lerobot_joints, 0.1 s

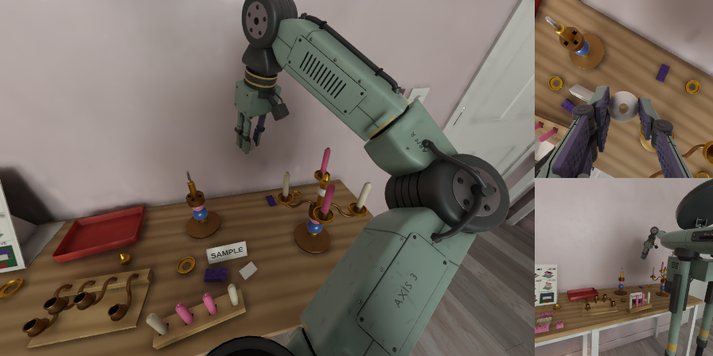R joints 69 113 -54 95 117 -103 12, 676 -70 360, 27 15 -95, 49 -87 0, 32. Torso joints 576. Base. Camera 241 -19 561, 78 -18 -59, -22 -98 0
{"j1.pos": 68.6, "j2.pos": 113.1, "j3.pos": -53.5, "j4.pos": 95.3, "j5.pos": 116.7, "j6.pos": -103.2, "j7.pos": 12.2, "grip.pos": 26, "t1.pos": 576.2, "forward.pos": 0.0, "left.pos": 0.0, "turn_left.pos": 0.0}

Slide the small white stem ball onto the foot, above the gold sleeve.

{"j1.pos": 68.6, "j2.pos": 113.2, "j3.pos": -53.5, "j4.pos": 95.2, "j5.pos": 116.7, "j6.pos": -103.2, "j7.pos": 12.3, "grip.pos": 19, "t1.pos": 576.2, "forward.pos": -1.0, "left.pos": 35.0, "turn_left.pos": -0.1}
